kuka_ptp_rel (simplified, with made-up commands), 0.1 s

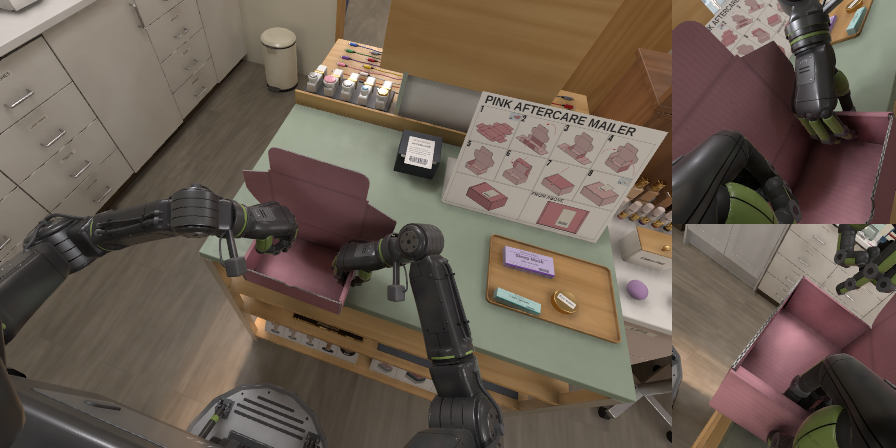R joints 40 32 -36 90 82 -89 -53, 452 -136 890, -8 1 -100, -1 100 1, 5, tips 15 38 123, 21 57 125, 5 57 124, -13 58 120, -27 56 109. L joints 52 29 -56 121 43 -80 31, 437 10 983, 7 -7 -100, -74 66 -10, 0, tips 26 -47 84, 18 -46 123, 6 -43 75, -10 -41 66, -23 -39 60. Torso joints 455. Base. Camera 146 -167 1580, 54 13 -83, 32 -95 5

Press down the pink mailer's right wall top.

R: GRIP(0.0)
L: PTP_REL {A1 0.04, A2 -3.16, A3 -1.72, A4 0.89, A5 -5.74, A6 -5.27, A7 6.43}
L: SET_thumb({thumb_x -2.1, thumb_y 1.8, thumb_z -2.4})
